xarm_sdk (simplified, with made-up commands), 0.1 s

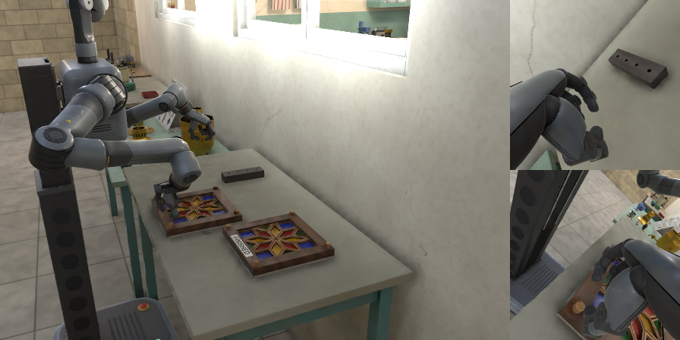R 184 -319 895, -2 8 -100, -14 99 8, 19, tips 15 19 115, 26 65 109, 6 44 75, -13 40 67. L 478 153 956, 0 1 -100, -94 34 0, 10, tips 18 -28 108, 26 -65 109, 6 -43 74, -13 -40 66. Base. Camera -139 -1606 1547, 41 84 -37, 90 -45 -2
right.set_servo_cartesian([184.3, -318.9, 895.2, 175.4, -0.6, -172.0])
right.set_gripper_position(169)
right.move_thumb(14.6, 18.9, 114.5)
right.move_index(25.6, 65.3, 109.0)
right.move_middle(5.6, 43.6, 74.8)
right.move_ring(-13.1, 40.0, 67.0)
left.set_servo_cartesian([478.3, 152.7, 955.9, 179.9, 0.5, -110.1])
left.set_gripper_position(91)
left.move_thumb(17.7, -27.6, 107.6)
left.move_index(25.6, -65.4, 109.3)
left.move_middle(5.6, -43.4, 74.5)
left.move_ring(-13.1, -40.1, 66.3)
base.move(0.0, 0.0, 0.0)

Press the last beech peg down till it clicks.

right.set_servo_cartesian([182.8, -350.9, 921.9, 175.1, -0.7, -172.0])
right.set_gripper_position(100)
right.move_thumb(16.7, 26.9, 108.2)
right.move_index(26.1, 65.5, 109.0)
right.move_middle(5.6, 43.6, 74.9)
right.move_ring(-13.1, 40.0, 67.1)
left.set_servo_cartesian([477.8, 153.4, 955.6, 180.0, 0.5, -110.1])
left.set_gripper_position(97)
left.move_thumb(17.7, -27.3, 108.0)
left.move_index(25.1, -65.5, 109.2)
left.move_middle(5.6, -43.4, 74.2)
left.move_ring(-13.3, -40.5, 65.9)
base.move(-0.1, 0.0, 0.0)
